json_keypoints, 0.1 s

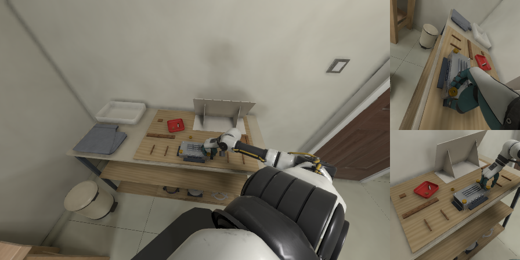R 357 -413 79, 0 -1 -100, 89 45 -1, 31, tips 15 24 124, 24 70 125, 7 70 125, -10 40 66, -22 40 59. Base. Head -39 45. Camera 52 -57 760, 55 -44 -71, -63 -78 0
{"arm": {"points": [357.3, -411.4, 199.0, 334.0, -424.0, 79.2, 379.6, -401.1, 78.7], "thumb": [14.6, 23.6, 124.2], "index": [23.7, 69.7, 125.5], "middle": [6.6, 69.6, 124.8], "ring": [-9.8, 40.5, 65.7], "little": [-21.6, 39.7, 59.3]}, "base": [0.0, 0.0, 0.000], "head": [-0.681, 0.792]}

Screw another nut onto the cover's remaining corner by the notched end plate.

{"arm": {"points": [358.1, -412.5, 199.6, 340.0, -432.0, 79.8, 376.0, -395.2, 79.4], "thumb": [14.7, 23.5, 124.2], "index": [23.7, 69.5, 125.5], "middle": [6.6, 69.5, 124.8], "ring": [-9.8, 40.2, 65.1], "little": [-20.8, 39.0, 59.8]}}
